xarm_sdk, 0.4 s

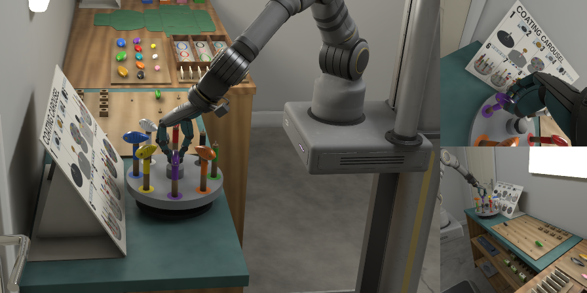R 502 289 167, 0 2 -100, 98 -19 -1, 10, tips 12 27 104, 21 49 105, 5 49 104. Base. Camera 619 1561 785, -15 -89 -43, -99 14 5
arm.set_servo_cartesian([502.4, 289.5, 167.0, -179.7, -1.2, 79.3])
arm.set_gripper_position(101)
arm.move_thumb(11.9, 27.0, 103.9)
arm.move_index(20.8, 48.9, 104.9)
arm.move_middle(5.1, 49.4, 104.2)
base.move(0.0, 0.0, 0.0)

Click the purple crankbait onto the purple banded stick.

arm.set_servo_cartesian([502.6, 289.1, 172.5, -179.4, -0.9, 78.4])
arm.set_gripper_position(0)
arm.move_thumb(12.0, 28.2, 103.5)
arm.move_index(20.7, 48.0, 104.1)
arm.move_middle(5.6, 48.7, 103.8)
